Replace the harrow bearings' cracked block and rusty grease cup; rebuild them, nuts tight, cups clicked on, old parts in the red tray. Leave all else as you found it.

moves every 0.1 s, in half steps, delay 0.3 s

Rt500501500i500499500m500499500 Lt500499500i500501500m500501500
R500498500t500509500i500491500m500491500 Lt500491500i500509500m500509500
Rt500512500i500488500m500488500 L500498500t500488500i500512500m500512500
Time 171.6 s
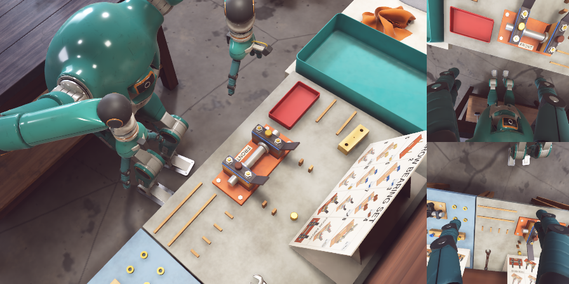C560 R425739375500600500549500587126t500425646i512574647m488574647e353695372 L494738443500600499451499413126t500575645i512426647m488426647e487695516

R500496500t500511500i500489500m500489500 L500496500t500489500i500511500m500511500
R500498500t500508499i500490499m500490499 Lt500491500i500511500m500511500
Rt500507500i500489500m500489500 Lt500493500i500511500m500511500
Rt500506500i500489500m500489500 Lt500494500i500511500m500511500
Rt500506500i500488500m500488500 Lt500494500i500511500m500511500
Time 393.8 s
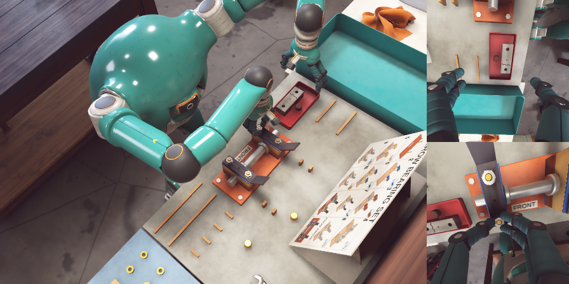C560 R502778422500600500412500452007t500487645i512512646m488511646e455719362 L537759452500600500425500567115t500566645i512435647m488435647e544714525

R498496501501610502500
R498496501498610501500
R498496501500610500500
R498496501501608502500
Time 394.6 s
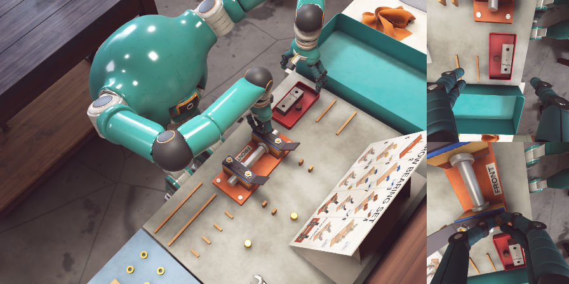C560 R502778421500600500458500591007t500487645i512512646m488511646e452708366 L537759452500600500425500567115t500566645i512435646m488435647e544714525

R501496504500564500500
hold
hold
R501496504502500499500t500511495i500494497m500495498
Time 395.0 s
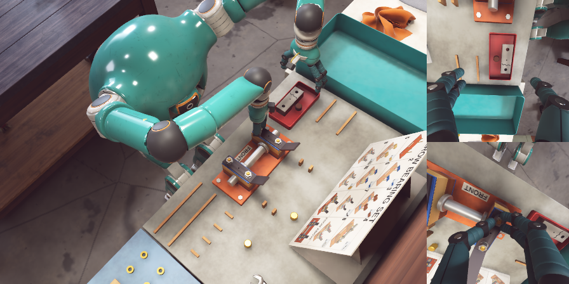C560 R501779421500600499525501597007t500487645i512512646m488510646e450703368 L537759452500600500425500567115t500566645i512435647m488435647e544714525

hold
Rt500508497i500495498m500496499
Rt500503499i500499500m500499500
R501496504500496500500t500499500i500501500m500501500
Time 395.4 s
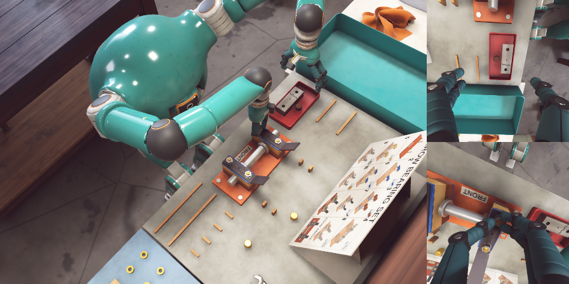C560 R501779421500600500527500596007t500487646i512511646m488510646e450703368 L537759452500600500425500567115t500566645i512435647m488435647e544714525

R499492504500488500500t500498500i500503500m500502500
R501490502500474500500t500497499i500504500m500504499
R500492500499438498500t500497499i500505500m500505499
R502496499499402498500i500503500m500504500
R500500500500386500500i500502500m500504500
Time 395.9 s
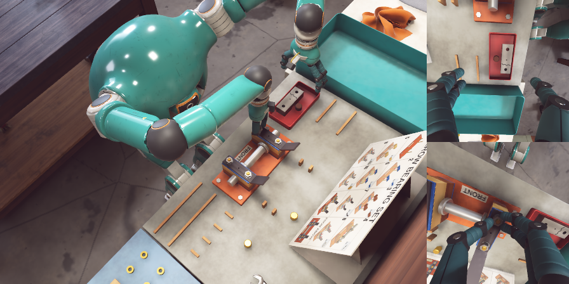C560 R501777422500600500517500599012t500484646i512514646m488512646e450703368 L537759452500600500425500567115t500566645i512435647m488435647e544714525

R500502500500382500500m500502501e509526491
R500500500499382498500
R501500502499382498500i500501500
R500502500499382498500m500501500
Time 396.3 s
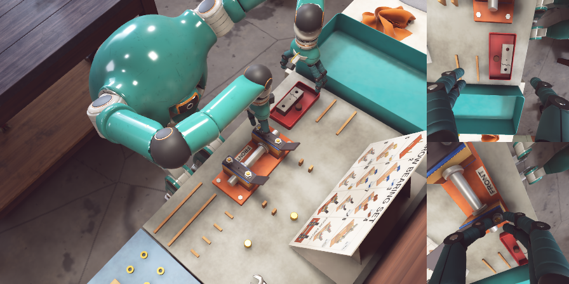C560 R502777421499600500442500581019t500481645i512517646m488517646e452709365 L537759452500600500425500567115t500566645i512435646m488435647e544714525

R500502500499382498500
R501500502499382498500e507522496
R499500503500382500500
R498500501500384500500
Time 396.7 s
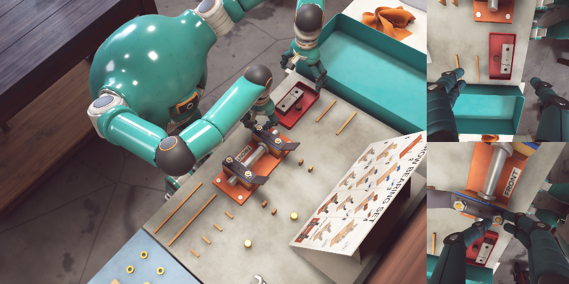C560 R502777422500600500400500507020t500481645i512517646m488518647e453715363 L537759452500600500425500567115t500566645i512435647m488435647e544714525

R500502500499384498500
R501502502499380498500e508520499
R498500501499382498500
R498500501500382500500
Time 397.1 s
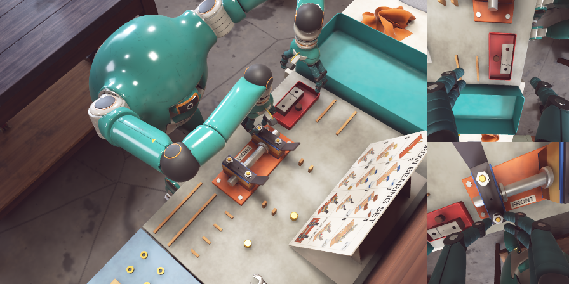C560 R502777422500600500431500428020t500481645i512518646m488518646e455721362 L537759452500600500425500567115t500566645i512435646m488435647e544714525

R498502501500382500500
R498500501502382499500e503520495
R497500499501382497500
R499500498499382498500
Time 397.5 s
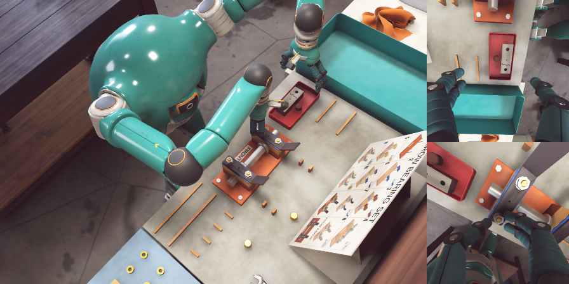C560 R502777422500600500512500401020t500481645i512518646m488518646e457725362 L537759452500600500425500567115t500566645i512435646m488435647e544714525

R498502501500380500500
R500500500500382500500e504514501
R499502498500382500500
R499504498500388500500
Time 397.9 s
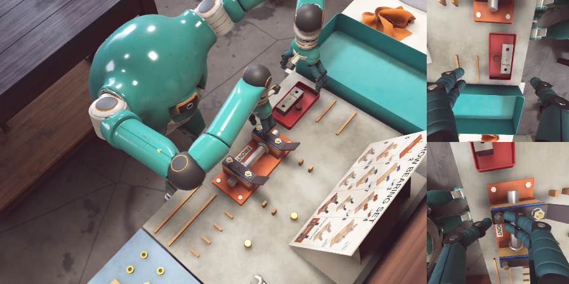C560 R501777422500600500584500446020t500481645i512518646m488518646e457730361 L537759452500600500425500567115t500566645i512435647m488435647e544714525

R499508498502400499500
R500508500502438499500
hold
hold
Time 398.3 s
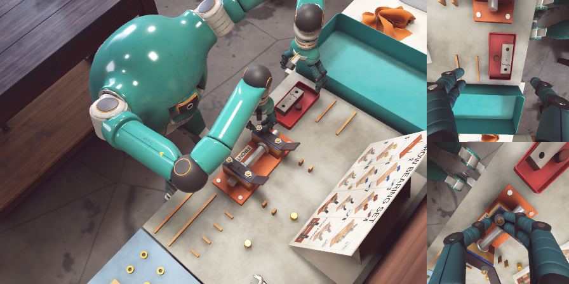C560 R501777422500600500597500525020t500481645i512518646m488518646e458734361 L537759452500600500425500567115t500566645i512435647m488435647e544714525

hold
R501500497t500505500i500496500m500495500
hold
hold
Rt500505500i500496500m500495500
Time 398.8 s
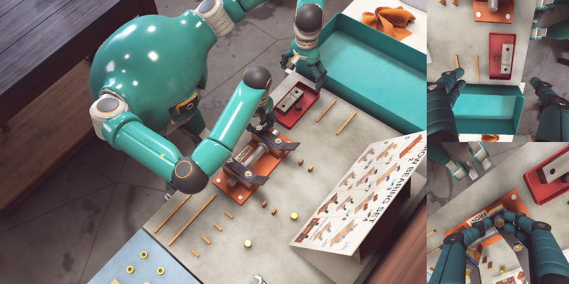C560 R501778422500600500594500534019t500482645i512517646m488518646e458735361 L537759452500600500425500567115t500566645i512435646m488435647e544714525

Rt500505500i500496500m500501500
R500500500500506500500t500499500m500501500
R500500500498544501500t500502499i500499500m500497499e498488501
R501500502498586501500t500506497i500497498m500492497
R501500502500606500500m500493498
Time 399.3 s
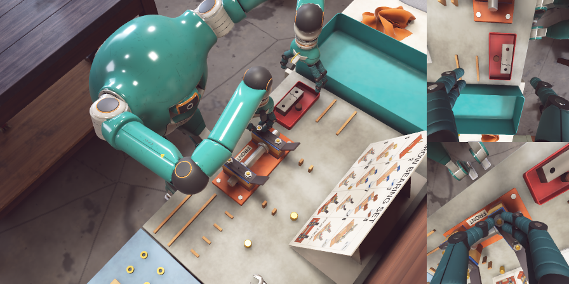C560 R501778421500600500594500533010t500487646i512513647m488514647e458734361 L537759452500600500425500567115t500566645i512435647m488435647e544714525

R502500499500610500500t500507497i500496498
R502498499500610500500t500508497m500494498
R502498499500610500500t500509496i500495498e496480501
R502498499498610501500t500510496i500494498m500494498
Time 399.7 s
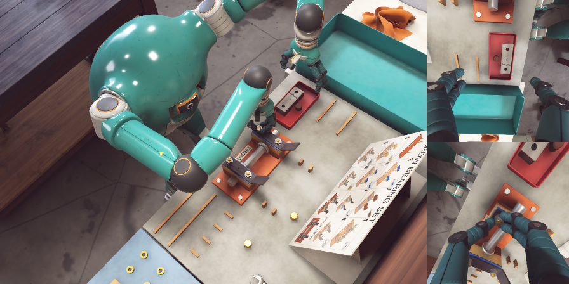C560 R501778422500600500596500472008t500487645i512512646m488513646e458731361 L537759452500600500425500567115t500566645i512435646m488435647e544714525

R502498499498610501500m500493498
R501498497500610500500t500510496
R501498497500610500500e491476499
R501498497501610502500
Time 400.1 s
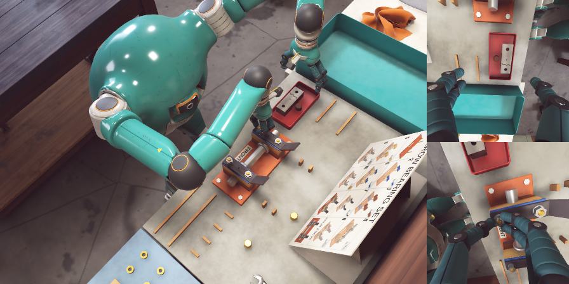C560 R502778422500600500545500411007t500487645i512512646m488512646e457728362 L537759452500600500425500567115t500566645i512435647m488435647e544714525

R499498498501610502500
R499498498500610500500
R499498498498608501500
R499498498499608503500e493474504
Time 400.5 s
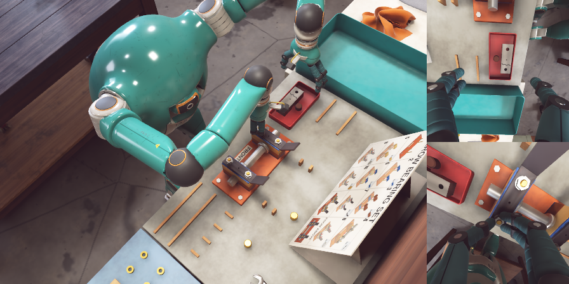C560 R502778422500600500465500406007t500487645i512511646m488512647e456723362 L537759452500600500425500567115t500566645i512435646m488435647e544714525

R499498498501610502500
R499498498500612500500
R498498501500610500500
R498498501501608502500
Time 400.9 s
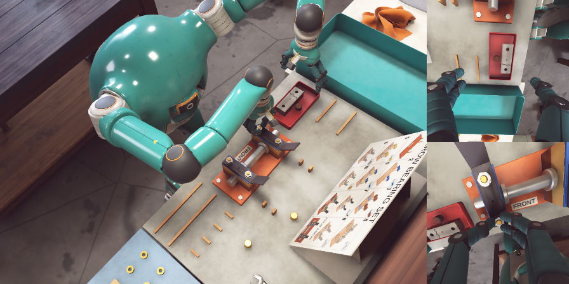C560 R502778422500600500408500461007t500487645i512511646m488512647e455719363 L537759452500600500425500567115t500566645i512435646m488435647e544714525

R498498501501610502500e492472507
R498498501501610502500
R499498503501610502500
R499498503501610502500
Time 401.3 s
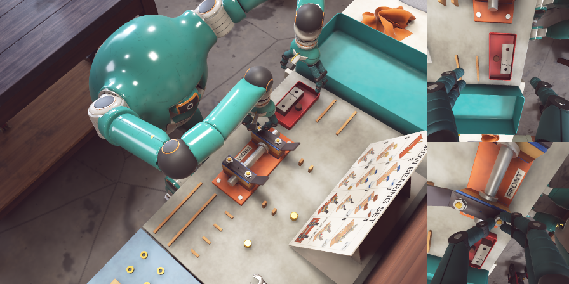C560 R502778421500600500409500541007t500488645i512511646m488512647e453714364 L537759452500600500425500567115t500566645i512435646m488435647e544714525

R499496503500608500500
R499496503500610500500e489468512
R501496504502602499500
R501498504502564499500
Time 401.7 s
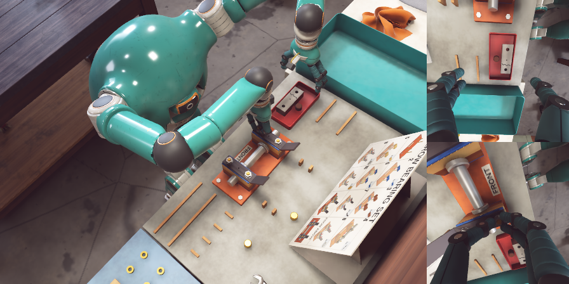C560 R502778421499600500468500595007t500487645i512511646m488511647e452708366 L537759452500600500425500567115t500566645i512435646m488435647e544714525

R501502502500522500500t500507497i500497499
R502504499501504502500
Rt500504499i500497499m500497499
Rt500505498
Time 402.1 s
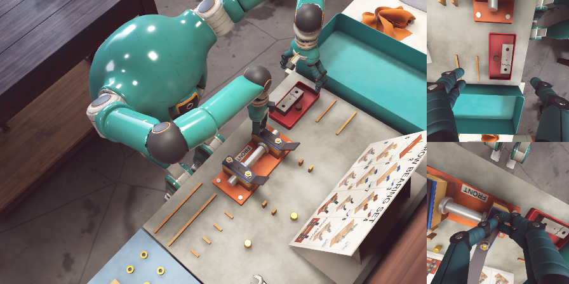C560 R501778421500600500525500597000t500492643i512509645m488507645e450704367 L536759452500600500425500567115t500566645i512435646m488435647e544714525

hold
R501506502500498500500t500501499i500499499m500500499
R501506502500496500500t500494501i500505501m500506501
R501504502500488500500t500489502i500509501m500510501
R501498502500474500500t500488503i500509502
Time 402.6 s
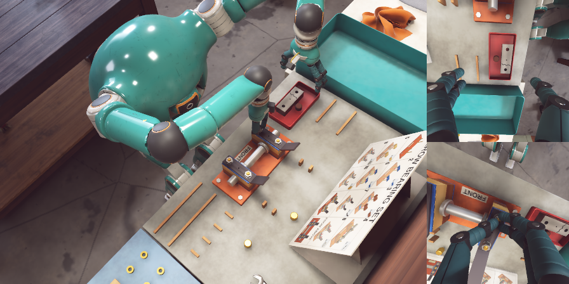C560 R502778421500600500526500596000t500492643i512509645m488508645e450704367 L536759452500600500425500567115t500566645i512435646m488435647e544714525

R499496498500438500500t500488503
R501498497499402498500
R502500499499386498500t500499500
R501500502500382500500e508524491
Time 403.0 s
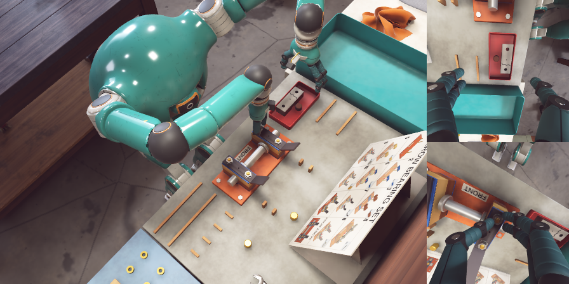C560 R501777422500600500503500600018t500482645i512517646m488517646e451706367 L537759452500600500425500567115t500566645i512435647m488435647e544714525

R501500502500382500500t500502500
R500500500499382498500
R500502500499382498500t500501500
R501502502499382498500
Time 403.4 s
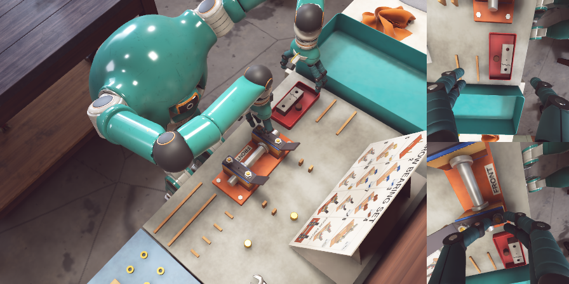C560 R502777422500600500426500567020t500480646i512518647m488517646e453712364 L537759452500600500425500567115t500566645i512435647m488435647e544714525

R501502502500382500500e507522496
R498500501500384500500
R499500503499382498500
R498500501499382498500
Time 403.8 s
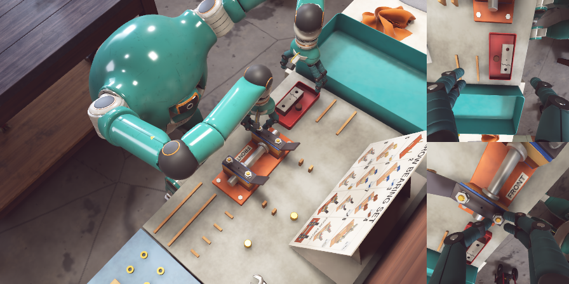C560 R502777422500600500401500485020t500481646i512518647m488517646e454718363 L537759452500600500425500567115t500566645i512435647m488435647e544714525

R498502501500382500500
R498502501500382500500e503518495
R500500500502382499500
R498500501502382499500
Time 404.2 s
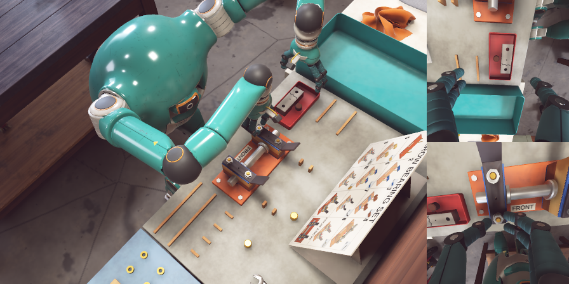C560 R502777422500600500449500414020t500481646i512518647m488517646e456723362 L537759452500600500425500567115t500566645i512435647m488435647e544714525

R498500501499380498500
R500500500499382498500e504514499
R499502498500384500500
R499500498502382499500
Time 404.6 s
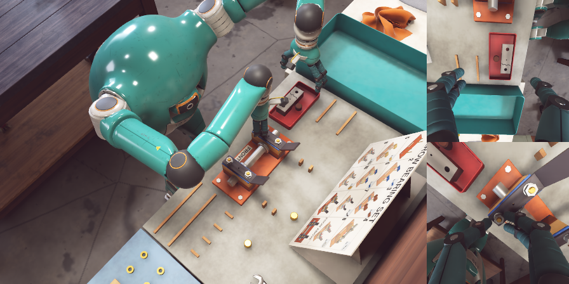C560 R501777422500600500534500406020t500481646i512518647m488517646e457728361 L537759452500600500425500567115t500566645i512435646m488435647e544714525

R497500499502380499500
R497502499499382498500
R500506500499388498500e502512499
R502508499500400500500
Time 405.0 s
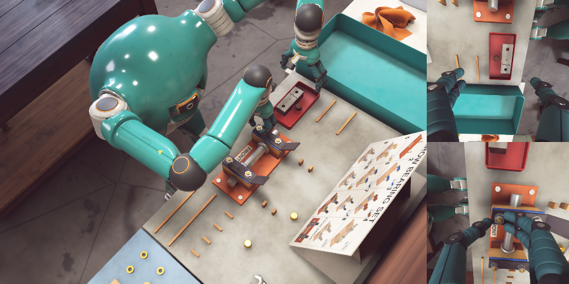C560 R501777422500600500594500466020t500481646i512518647m488517646e458732361 L537759452500600500425500567115t500566645i512435646m488435647e544714525

R500508500500440500500
R500504500
hold
R500498500500500500500
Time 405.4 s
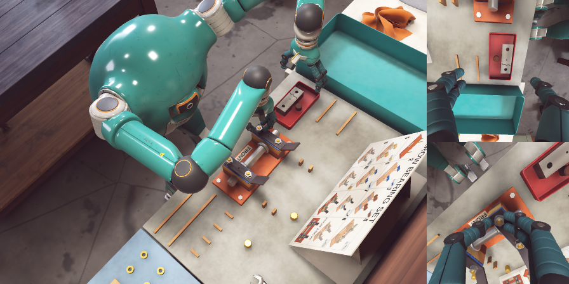C560 R501778422500600500594500533020t500481646i512518647m488517646e458734361 L537759452500600500425500567115t500566645i512435646m488435647e544713525

R500500500
hold
Rt500505500i500496500m500497500
R499500498i500495500m500496500
Rt500505500i500495500
R501500497t500505500i500495500m500496500
